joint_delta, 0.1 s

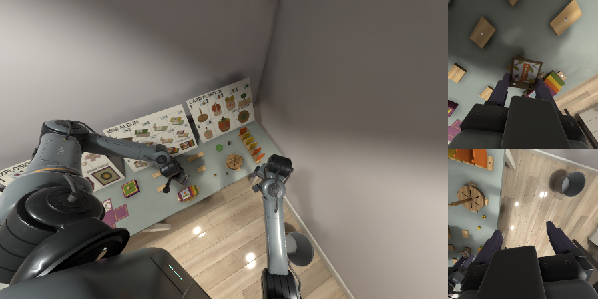R joints 19 -6 -37 89 20 -110 18, 464 6 227, 0 0 -100, 0 -100 0, 94. L joints 21 71 -75 107 -42 -31 120, 239 379 56, 0 0 -100, 18 -98 0, 55. Torso joints 772. Base. Camera 209 39 924, 35 27 -90, 62 -79 0

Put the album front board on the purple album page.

L491502477548516459378489 B500500500
